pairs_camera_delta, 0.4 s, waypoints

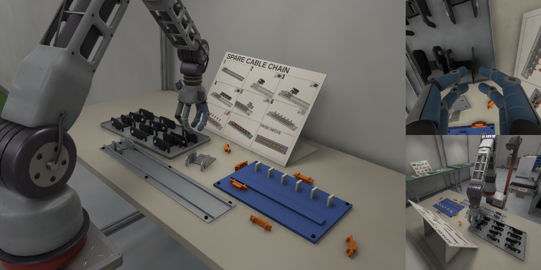R -36 -29 1108, -3 91 42, 78 -24 57, 19, tips 18 -18 146, 18 18 147, -18 17 147, -18 -18 147. Base. Camera 1341, 3 -91 -42

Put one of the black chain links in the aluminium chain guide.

position x=-1 y=+18 z=+9 rotation rx=-0.5 ry=+0.4 rz=+0.1 grip=-4 thumb thumb_x=+0 thumb_y=+3 thumb_z=+0 index index_x=+0 index_y=-3 index_z=+0 middle middle_x=+0 middle_y=-3 middle_z=+0 ring ring_x=+0 ring_y=+3 ring_z=+0 | base forward=+0 left=+0 turn_left=+0.0
